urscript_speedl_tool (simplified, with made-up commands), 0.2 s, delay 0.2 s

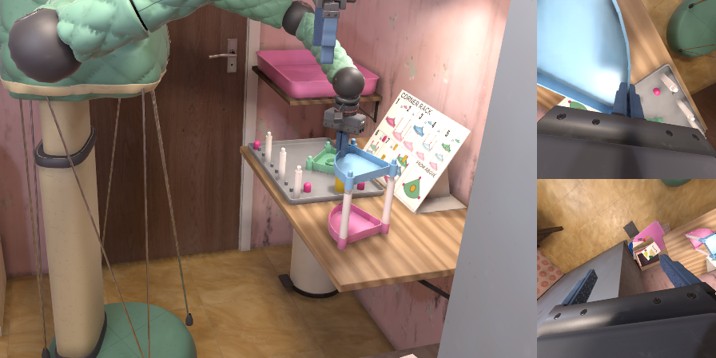R 104 249 1073, 0 100 0, -3 0 100, 110. L 248 703 1723, 0 100 0, -83 0 55, 2. Base. Camera 1712, 2 42 91, 100 -5 0

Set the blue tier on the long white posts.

right: speedl(in_tool([0.000, 0.000, 0.000, 0.00, 0.00, 0.00]), a=5)
right: rq_move(0)
left: speedl(in_tool([-0.004, 0.000, 0.034, 0.00, 0.00, 0.00]), a=5)
left: rq_move(255)
set_base([0.000, 0.000, 0.00])
